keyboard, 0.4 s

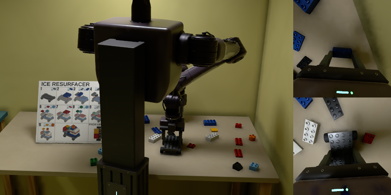R 118 822 1532, 0 100 0, 99 0 -16, 63. L 165 821 1819, 0 100 0, 60 0 80, 62. Base. Camera 852, 0 36 93, 100 0 0

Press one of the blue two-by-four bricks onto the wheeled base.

R> x13 L> f1 s1 x18
